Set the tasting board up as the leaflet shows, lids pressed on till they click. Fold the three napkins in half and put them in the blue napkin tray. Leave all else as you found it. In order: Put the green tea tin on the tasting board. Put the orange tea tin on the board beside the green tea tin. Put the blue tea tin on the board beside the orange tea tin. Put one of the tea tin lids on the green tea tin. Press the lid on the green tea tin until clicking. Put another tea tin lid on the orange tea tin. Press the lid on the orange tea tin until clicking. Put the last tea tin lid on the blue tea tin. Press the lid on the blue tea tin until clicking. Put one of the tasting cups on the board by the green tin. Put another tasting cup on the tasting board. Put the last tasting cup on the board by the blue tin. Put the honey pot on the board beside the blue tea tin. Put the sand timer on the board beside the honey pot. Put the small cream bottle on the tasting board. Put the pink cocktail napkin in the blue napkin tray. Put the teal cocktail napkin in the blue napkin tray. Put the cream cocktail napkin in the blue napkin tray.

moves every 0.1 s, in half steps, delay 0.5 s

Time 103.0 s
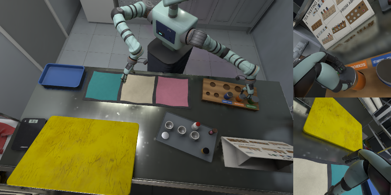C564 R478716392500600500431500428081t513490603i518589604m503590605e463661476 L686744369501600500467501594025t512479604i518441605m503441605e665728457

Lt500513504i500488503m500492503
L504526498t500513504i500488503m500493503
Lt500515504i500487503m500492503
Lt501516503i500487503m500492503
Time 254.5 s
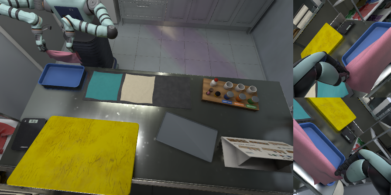C564 R318720459500600500489500401000t510544599i517535602m503550604e251655502 L371720454500600499511501599000t515462602i519458605m504465604e446692473

hold
hold
hold
hold
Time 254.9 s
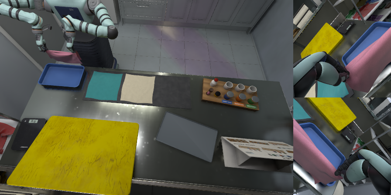C564 R318720459500600500489500401000t510544599i517535602m503550604e250655502 L370719454500600499511501599000t515462602i519458605m504465604e446691473

hold
R498500506 L498500506
R496502509 L494502508
R492504512 L492504512
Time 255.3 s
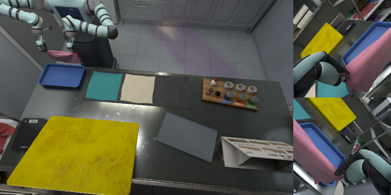C564 R318720459500600500489500401000t510544599i517535602m503550604e250655502 L371720454500600499511501599000t515462602i519458605m504465604e446691473

R490508515 L490508515
R491512518 L489512517
R491516518 L490516515
R492520512 L493518510
R496522507 L496522507
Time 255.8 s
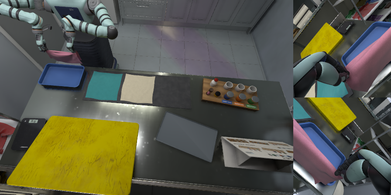C564 R317720460500600500489500401000t510544599i517535602m503550604e250656502 L370720455500600499511501599000t515462602i519458605m504465604e445691473

R497524501 L497524501
R499524494 L501522496501500498500
R499520487 L501520488
R498516484 L498516484e499536504
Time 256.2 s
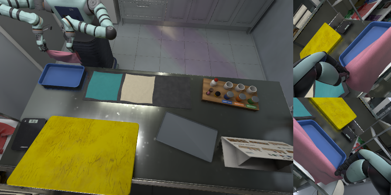C564 R315724463500600500489500401000t510544599i517535602m503550604e248658503 L368724457500600499511501599000t515462602i519458605m504465604e443693472

R499512480 L499512480
R498510477 L498510477
R497510476 L497510476
R495510475 L498510474
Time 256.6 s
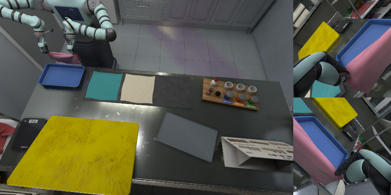C564 R315730462500600500489500401000t510544599i517535602m503550604e248661501 L367729457501600500511500599000t515462602i519458605m504465604e443698472

R495510475 L498510474
R498508474 L497508476
R498508474 L497508476
R497508476 L498508474
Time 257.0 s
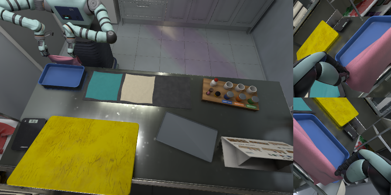C564 R314733457500600500489500401000t510544599i517535602m503550604e249663499 L367733451501600500511500599000t515462602i519458605m504465604e442703473

R497510476 L498510474
R498510474 L498510477
R498508474 L498510477
R497508476 L498508474
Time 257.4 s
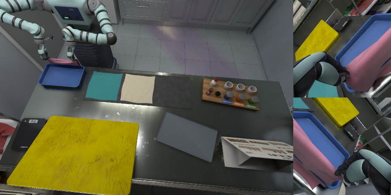C564 R313736451500600500489500401000t510544599i517535602m503550604e250666498 L366736445501600500511500599000t515462602i519458605m504465604e441707473

R497510476 L498508474
R497512476 L498510477
R498510477 L498512477
R498510477 L498512477
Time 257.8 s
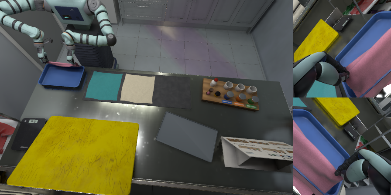C564 R313738445500600500490500401000t510544599i517535602m503550604e251668496 L365738439501600500511500599000t515462602i519458605m504465604e440710473

R497512476 L498510477
R497512476 L497510476
R497510476 L497512476i496524486
R498512477 L497512479
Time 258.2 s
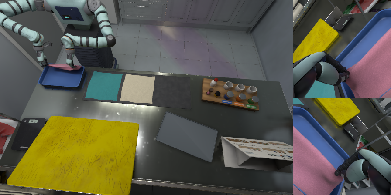C564 R312741439500600500490500401000t510544599i517535602m503550604e252671494 L365741433501600500511500599000t515462602i519458605m504465604e439712474

R497512479 L498512477
R496512478 L498512477
R498512477 L497512479
R498514477 L497512479
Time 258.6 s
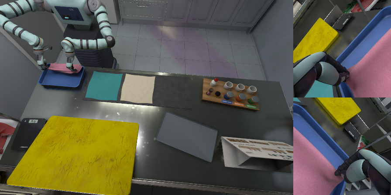C564 R312745433500600500489500401000t510544599i517535602m503550604e254674492 L364745428501600500511500599000t515462602i519458605m504465604e437713473

R497514479 L498512477
R497512479 L498514477
R497512479 L498514477
R497514479 L499514480
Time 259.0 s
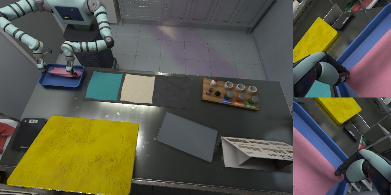C564 R311748428500600500489500401000t510544599i517535602m503550604e256677490 L363748422501600500511500599000t515462602i518458605m504465604e434715473

R498512482 L498510484
R497508486 L499508487
R498506492 L498506492
R499504497 L501502496
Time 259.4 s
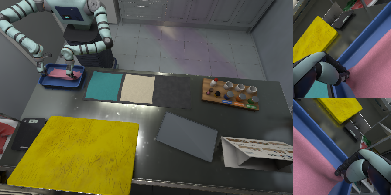C564 R310752422500600500489500401000t510544599i517535602m503550604e258680488 L363752417501600500511500599000t515462602i518458605m504465604e432716473

R500500500 L501500498
hold
hold
L501496503
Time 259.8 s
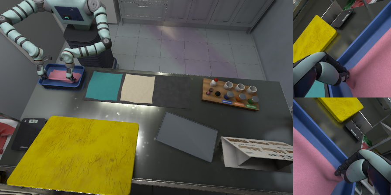C564 R310755418500600500489500401000t510544599i517535602m503550604e259682487 L362755413501600500511500599000t515462602i518458605m504465604e430717473

hold
R501498503 L501498503
R501500506 L501500503
R500502507 L502502504
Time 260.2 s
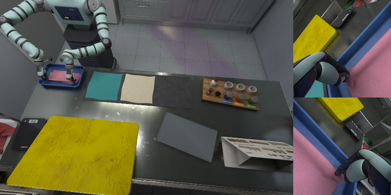C564 R310755418500600500489500401000t510544599i517535602m503550604e260683487 L362755412501600500511500599000t515462602i518458605m504465604e430717473

R500504507 L502502504
R502504508 L502504504499500502500
R503506509 L502506504
R503506509 L502506504
R502504508 L502504504
R500500507 L501502503
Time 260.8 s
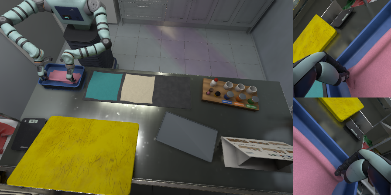C564 R310757419500600500489500401000t510544599i517535602m503550604e259683487 L362756412500600500511500599000t515462602i518458605m504465604e430717473

R499500504500502500500
L501498503
R501498503
hold
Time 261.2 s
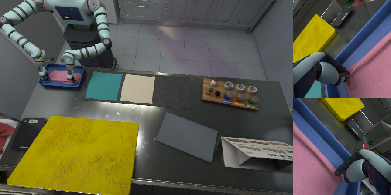C564 R311758420500600500489500401000t510544599i517535602m503550604e259684487 L363758413500600500511500599000t515462602i518458605m504465604e431719474

hold
R500496500 L500496500
R499496497 L501496498
R499496494 L501498496502500501500
R498496492 L500498493
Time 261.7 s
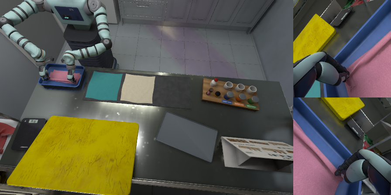C564 R311759420500600500489500401000t510544599i517535602m503550604e259684487 L363759413500600500511500599000t515462602i518458605m504465604e431719474

R498498489 L500496493
R497498486 L501496491
R497496486 L501498491
R497496486499498502500 L500498493
R498496489 L500496493
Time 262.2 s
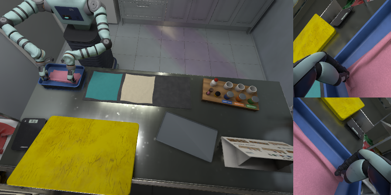C564 R310759419500600500489500401000t510544599i517535602m503550604e260684487 L363759411499600500511500599000t515462602i518458605m504465604e430718473

R498496492 L502496494
R499498494 L501496496
R498498496
hold
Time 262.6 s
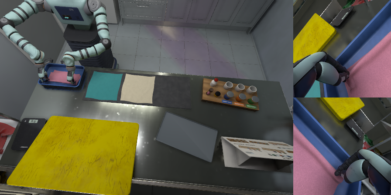C564 R310759416500600500489500401000t510544599i517535602m503550604e262685486 L363759409499600501511500599000t515462602i518458605m504465604e429718473

L502498501
R501496503
hold
Rt506517490 L501496503t502475485
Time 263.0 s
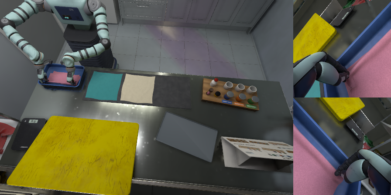C564 R309759413499600500490500401000t510544599i517535602m503550604e262686485 L362759408499600500511500599000t515462602i518458605m504465604e428718473

Rt505509496i499495497m501495498 Lt501483491i497515492m500501497
Rt503491503i501511502m501502500 Lt499502499i500498498m499488500
Rt502479505i501521503m501507501 Lt498515502i499486500m500479502
Rt501476505i499521502m500508501 Lt498519503i499485500m500479502
Rt502480504m500507501 Li499489500
Rt501492501m500503500 Lt500507501
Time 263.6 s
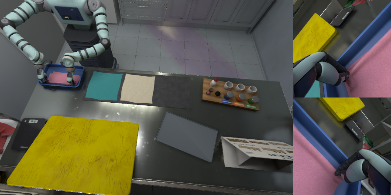C564 R309759413500600500490500401000t511544599i518535602m503550604e262686485 L362759407499600500511500599000t515462602i519458606m504464604e428718473

Lt500502500
Rm500499500 Lm500500501
Lm500501500
Lm500501500
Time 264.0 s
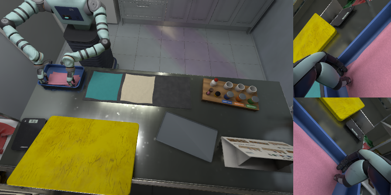C564 R309758413499600500490500401021t512523604i518556605m503558605e262686485 L362759407499600500511500599021t513477604i518444605m503443605e428718473

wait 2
R501490503 L501490503
R501482503 L501482503
R502472504 L499472504
R502466504 L499464504
R502458508501502498500 L500458507499500497500
R501454513 L499456512
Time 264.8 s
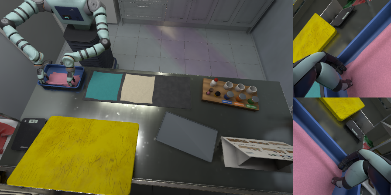C564 R309758413499600500490500401024t513521605i518558605m503557605e262685486 L362759407499600500511500599024t513479604i518443605m503442605e428718473

R502454518500500500500 L501454520
R503458524 L502456526
R506458528 L504458527
R504458529 L503460531
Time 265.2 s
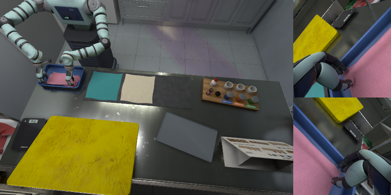C564 R310753413500600500489500401024t513521605i518558605m503557605e261681486 L362753408500600500511500599024t513479604i518443605m503442605e428715471

R503460531 L503460531
R503462531 L503460531
R503468528 L503466528
R503472521 L503472521
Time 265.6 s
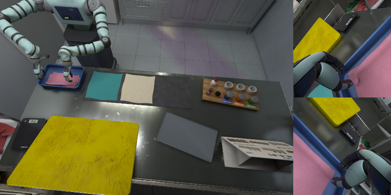C564 R310744417500600500489500401024t513521605i518558605m503557605e259675489 L363744412500600500511500599024t513479604i518443605m503442605e431711471

R502480516 L502478516
R502484511 L501484510
L500490507
hold
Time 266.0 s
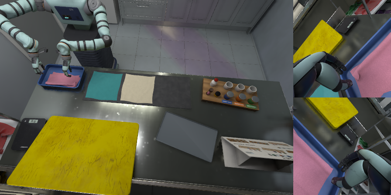C564 R311736424500600500489500401024t513521605i518558605m503557605e256669492 L363735418500600500511500599024t513479604i518443605m503442605e433708471

hold
L502498501
hold
B500506500
